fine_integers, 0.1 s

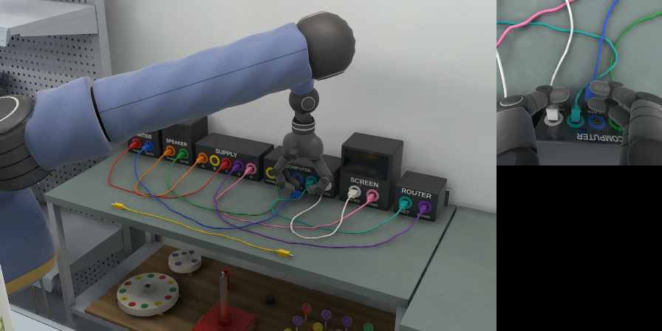R 835 -299 39, 1 0 -100, -24 97 0, 31, tips 0 -28 159, 15 26 161, -15 26 160. Base. Camera -396 -1181 824, 68 60 -42, 65 -76 -2
83527,-29882,3931,-3755,31122,60,3108,0,-2772,15862,1517,2589,16065,-1517,2584,16009,0,0,0

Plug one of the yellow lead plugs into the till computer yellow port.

82195,-29806,6095,-3605,31188,66,3341,0,-2941,15856,1517,2698,16059,-1517,2681,16002,-5,2,5
